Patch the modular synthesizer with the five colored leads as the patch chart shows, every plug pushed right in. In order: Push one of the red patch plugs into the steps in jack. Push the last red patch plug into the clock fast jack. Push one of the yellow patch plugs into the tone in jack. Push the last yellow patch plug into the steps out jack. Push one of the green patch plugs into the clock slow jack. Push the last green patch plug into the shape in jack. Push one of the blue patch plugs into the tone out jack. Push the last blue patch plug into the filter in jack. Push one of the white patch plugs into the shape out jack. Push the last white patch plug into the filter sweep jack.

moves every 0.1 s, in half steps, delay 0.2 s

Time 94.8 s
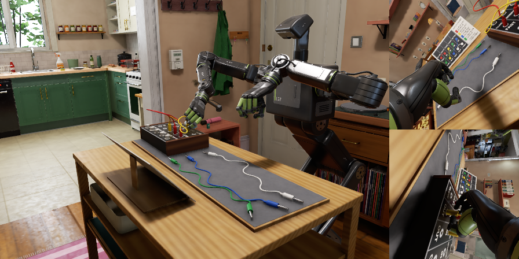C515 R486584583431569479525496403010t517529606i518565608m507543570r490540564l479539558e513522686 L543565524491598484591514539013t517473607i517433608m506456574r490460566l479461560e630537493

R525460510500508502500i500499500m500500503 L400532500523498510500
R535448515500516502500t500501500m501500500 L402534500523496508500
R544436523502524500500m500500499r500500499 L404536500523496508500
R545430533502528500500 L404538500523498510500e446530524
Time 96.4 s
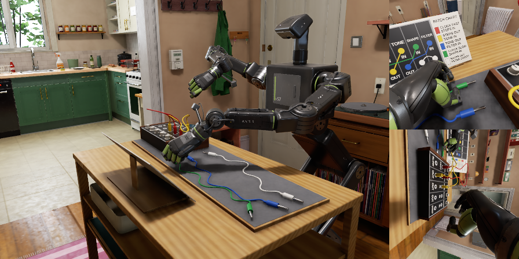C515 R493558623431569523465496406013t518527606i517567608m506544574r490540567l479539559e527515710 L477600526473587542587503550013t517473607i517433608m506456574r490460566l479461560e588562515

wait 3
R504498498 L504496498
hold
R504498498
hold
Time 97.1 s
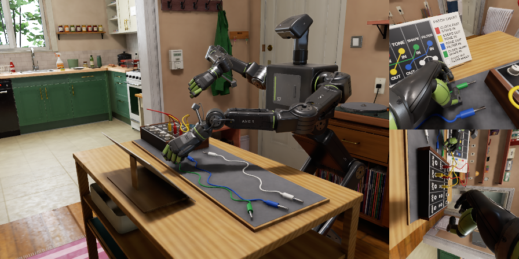C515 R493558622431569523465496406013t518527606i517567608m506544574r490540567l479539559e527515709 L477600526473587542587503550013t517473607i517433608m506456574r490460566l479461560e588562515

hold
L504498500
L502500504
L501506512
L499512518
L499518518
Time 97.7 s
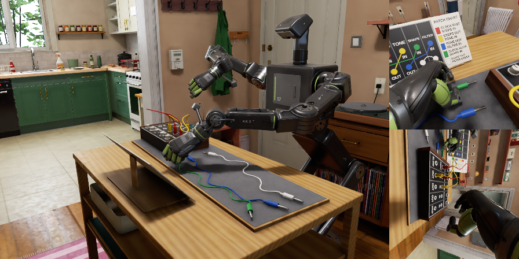C515 R493558622431569523465496406013t518527606i517567608m506544574r490540567l479539559e527514709 L477600526473587542587503550013t517473607i517433608m506456574r490460566l479461560e589562515

L499520512502500500500
L501520508
L502516504t501496500i501505500
L502510502
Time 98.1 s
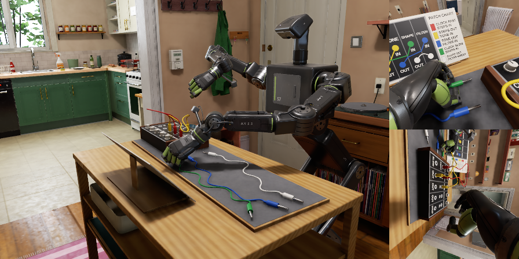C515 R493558622431569523465496406013t518527606i517567608m506544574r490540567l479539559e527514709 L476604530473587542587503550013t517473607i517433608m506456574r490460566l479461560e588564516

L502504500t500496500i500505500
L502504500i500505500
Li500505500
Lt499501500i500505500
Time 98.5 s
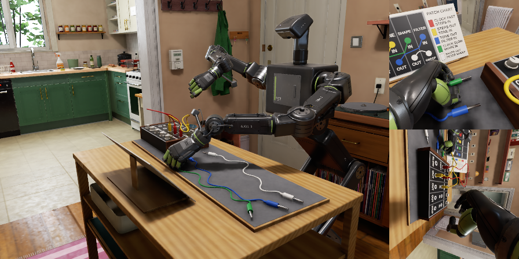C515 R493558622431569523465496406013t518527606i517567608m506544574r490540567l479539559e527514709 L476606530473586543587502550008t518470607i518437608m506456574r490460566l479461560e588565517

Lt500503500i501505500
Lt499499499i500501499
Lt500493498i501505497m500500498r500500498l500500499
Lt500488496i501508495m500500497r500500497l501500497
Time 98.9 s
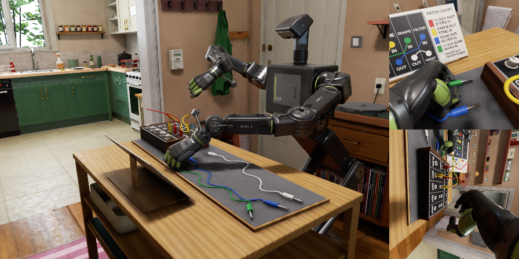C515 R493558622431569523465496406013t518527606i517567608m506544574r490540567l479539559e527514709 L476606530473586543587502550006t518471606i519443608m506456574r490460566l479461560e587565517

Lt501488495i502510494m500500497
Lt501488495i502510494m500500497r500500497
Lm500500497r500500497l501500497
Li502511495m500500497
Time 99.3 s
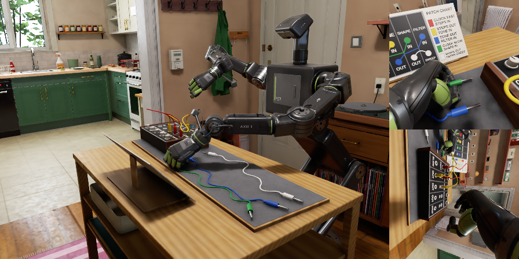C515 R493558622431569523465496406013t518527606i517567608m506544574r490540567l479539559e527514709 L476606530473586543587502550002t518467606i519444607m506456572r490460564l479461557e587565517

Lm500500497r500500497
Lm500500497r500500497l500500498
L502498500
L502490500498500500500t500488494i502512494m500500497r500499497l500499498
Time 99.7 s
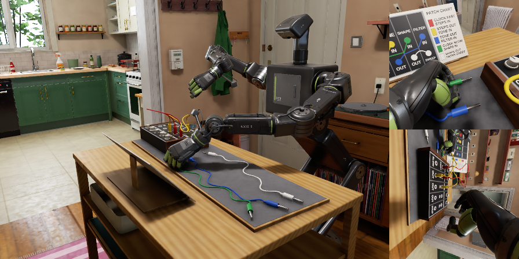C515 R493558622431569523465496406013t518527606i517567608m506544574r490540567l479539559e527514709 L476606530473586543587502550002t519466606i519443608m506456568r490460560l480461554e587565517

L502478500494504502500
L504462502486512505500t500491496i500509496m500500497l500499499
R504496500 L504454506481516508500t501495497i496505497m500499498r499499499l500499499
L507450508475520508500
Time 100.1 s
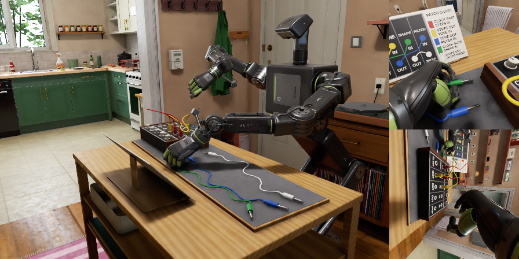C515 R493558622431569523465496406013t518527606i517567608m506544574r490540567l479539559e527514709 L476605530473587541587504549001t517466607i524444608m506456565r491459557l479460552e588565516

L507450508473522510500i500506497r499499499l500499499
L507448509473524510500r500498499
L509450513471524510500e503472488
L509450515471522510500e507470487
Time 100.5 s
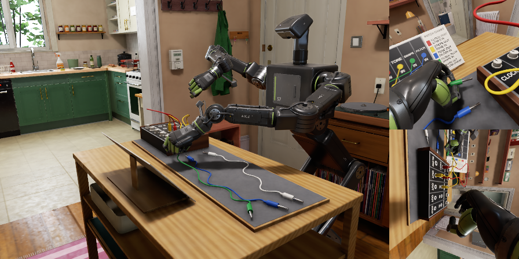C515 R493558622431569523465496406013t518527606i517567608m506544574r490540567l479539559e527514709 L477595531473592529592517534002t518466607i519443608m506455563r490459556l479459551e589560514

L512452519473522510500
L514454521473524508500
L516458523473524508500
L518460529473522510500t499495497i501507496
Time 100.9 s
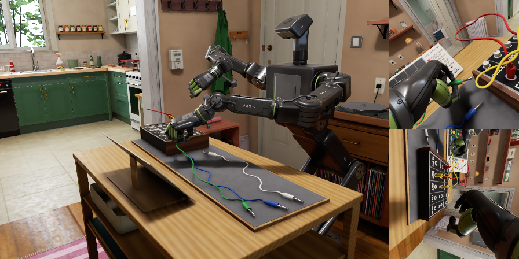C515 R493558622431569523465496406013t518527606i517567608m506544574r490540567l479539559e527514709 L478585534469594514595529513002t518466607i518443608m506455563r490457556l478458551e590555511

L521462532473522510500
L523468534473524510500
L523472538473524510500
L525478540471522508500
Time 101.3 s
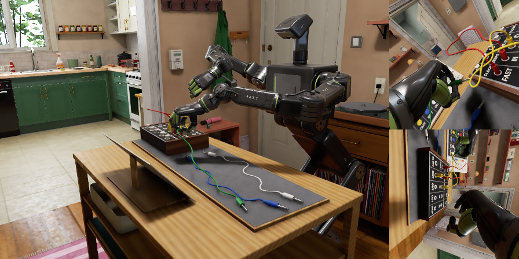C515 R493558622431569523465496406013t518527606i517567608m506544574r490540567l479539559e527514709 L481577539464593500593536490002t517466607i518443608m506455563r490457556l478458551e592551509

L525482542471522508500
L527486542473522510500e508482493
L528492544473524510500e506488496
L528496544473524508500e506492496
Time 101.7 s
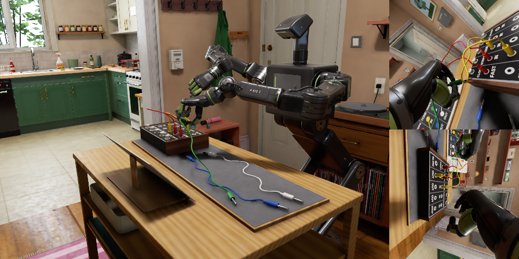C515 R493558622431569523465496406013t518527606i517567608m506544574r490540567l479539559e527514709 L486572547456589487586538466002t517466607i518443608m506455563r490457556l478458551e594548508

L528498544473522508500
L528500544473522510500
L528500544473524510500
L527502542473524508500
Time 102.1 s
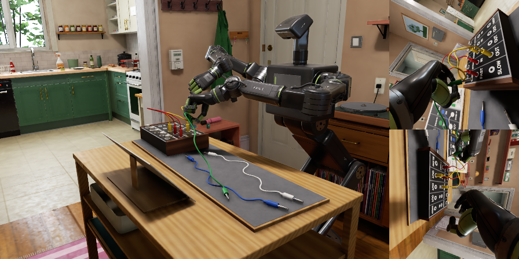C515 R493558622431569523465497406013t518527606i517567608m506544574r490540567l479539559e527515709 L491571556446581477576534444002t517466607i518443608m506455563r490457556l478458551e595546507

L526502544471522508500
L524504546471522510500
L518506545473524510500
L509512543473524508500
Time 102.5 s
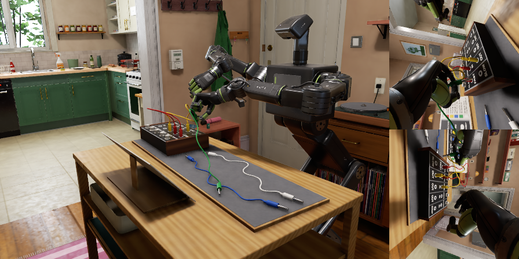C515 R493558622431569523465496406013t518527606i517567608m506544574r490540567l479539559e527515709 L496571566436571471562525426002t517466607i518443608m506455563r490457556l478458551e595545507

L499514532473522508500
L485516511473522510500
L480512496475520510500
L483508491479518508500
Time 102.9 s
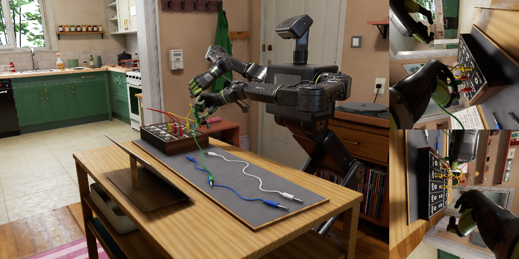C515 R493558622431569523465496406013t518527606i517567608m506544574r490540567l479539559e527515709 L497574575425558469545510411002t517466607i518443608m506455563r490457556l478458551e592543509

L491502493486512505500e496480504
hold
hold
L504500500500500500500
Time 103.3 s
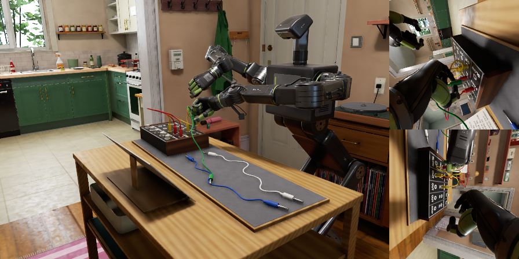C515 R493558622431569523465496406013t518527606i517567608m506544574r490540567l479539559e527514709 L493575574419551470535500406002t517466607i518443608m506455563r490457556l478458551e591541510

hold
hold
hold
L502500500502500506500
L502504500505500514500
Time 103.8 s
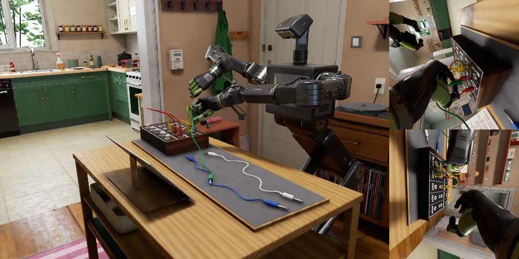C515 R493558622431569523465496406013t518527606i517567608m506544574r490540567l479539559e527514709 L493575574419550470534500406002t517466607i518443608m506455563r490457556l478458551e591540510

L504506500507500517500
L504506500507500515500
L504506500503500510500
L504508500
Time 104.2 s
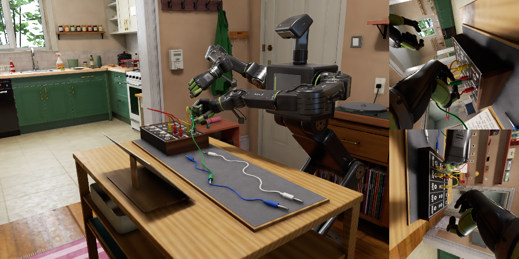C515 R493558622431569523465496406013t518527606i517567608m506544574r490540567l479539559e527514709 L493576574415545472534506406002t517466607i518443608m506455563r490457556l478458551e593548508

L502508500
L502512500
L502512500
L504510500
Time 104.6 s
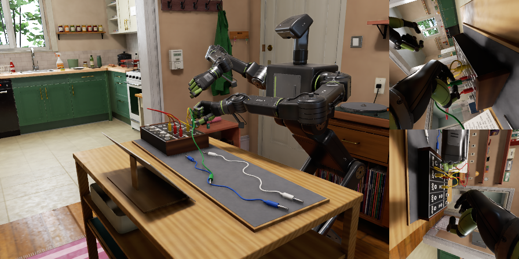C515 R493558622431569523465496406013t518527606i517567608m506544574r490540567l479539559e527514709 L493578574413542472534508406002t517466607i518443608m506455563r490457556l478458551e594554508

L504504500
hold
hold
L502500498
